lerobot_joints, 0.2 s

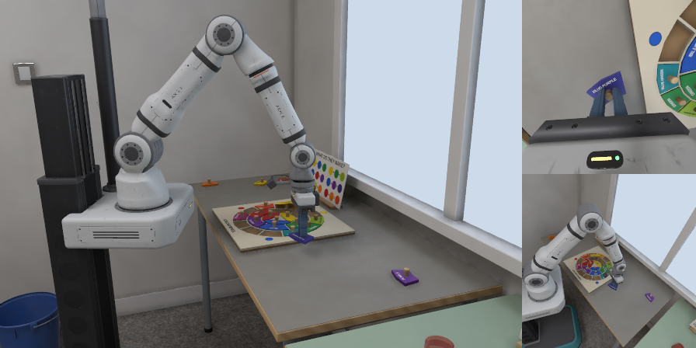R joints 2 36 118 -1 26 -12, 521 -21 76, 0 -1 -100, -18 98 -1, 13. Torso joints 483. Base. Camera 482 -1238 575, -6 96 -26, 100 6 -2
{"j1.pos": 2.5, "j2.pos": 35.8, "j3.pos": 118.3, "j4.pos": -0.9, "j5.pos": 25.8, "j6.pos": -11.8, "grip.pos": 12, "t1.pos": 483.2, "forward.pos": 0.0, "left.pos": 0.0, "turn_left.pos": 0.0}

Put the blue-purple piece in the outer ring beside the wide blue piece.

{"j1.pos": -3.5, "j2.pos": 32.6, "j3.pos": 126.0, "j4.pos": 0.0, "j5.pos": 21.9, "j6.pos": -12.2, "grip.pos": 0, "t1.pos": 483.2, "forward.pos": 0.0, "left.pos": 0.0, "turn_left.pos": 0.0}
